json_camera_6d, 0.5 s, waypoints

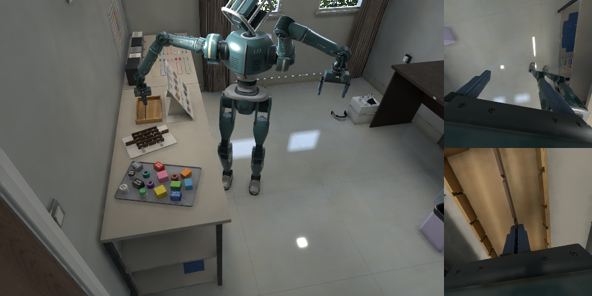R -549 -322 1992, -1 70 71, -98 12 -13, 3. L 563 -280 1431, 0 73 68, -98 -14 16, 110. Base. Camera 1984, 0 -73 -68
{"right": {"position": [-0.549, -0.322, 1.992], "rotation": [0.179, 0.702, -0.689, -0.984, 0.122, -0.131], "gripper": 0.003}, "left": {"position": [0.563, -0.280, 1.431], "rotation": [-0.213, 0.665, -0.716, -0.977, -0.145, 0.157], "gripper": 0.110}, "base": [0.000, 0.000, 0.000]}

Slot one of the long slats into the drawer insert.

{"right": {"position": [-0.549, -0.317, 1.993], "rotation": [0.178, 0.703, -0.689, -0.984, 0.121, -0.131], "gripper": 0.000}, "left": {"position": [0.563, -0.280, 1.431], "rotation": [-0.213, 0.665, -0.716, -0.977, -0.145, 0.157], "gripper": 0.110}, "base": [0.000, 0.000, 0.000]}
